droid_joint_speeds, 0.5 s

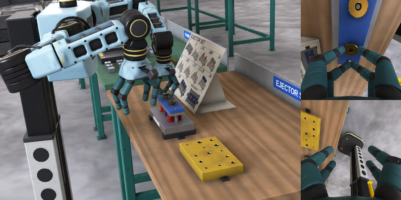R joints 99 118 -82 129 -75 107 -17, 244 -435 1117, -7 12 -99, -86 -52 0, 70, tips 19 -44 131, 19 43 131, -19 43 131, -19 -43 131. L joints 96 36 -115 117 -95 74 -82, 375 118 949, -2 8 -100, -96 -29 0, 21, tips 19 19 131, 19 -18 131, -19 -6 127, -19 7 127. Torso joints 780. Base. Camera 227 -1544 1521, 5 94 -34, 99 -8 -8

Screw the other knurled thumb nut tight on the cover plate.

[0.00, 0.00, 0.00, 0.00, 0.00, 0.00, 0.00, 0.37, 0.000, 0.000, 0.000, 0.000, 0.000, 0.000, 0.000, 0.000, 0.000, 0.000, 0.000, 0.000, 0.04, -0.02, -0.04, 0.00, -0.11, -0.12, -2.00, 0.95, 0.000, 0.000, 0.000, 0.000, -0.002, 0.001, 0.000, -0.003, 0.002, 0.000, 0.000, 0.002, -0.002, 0.000, 0.000, 0.000]
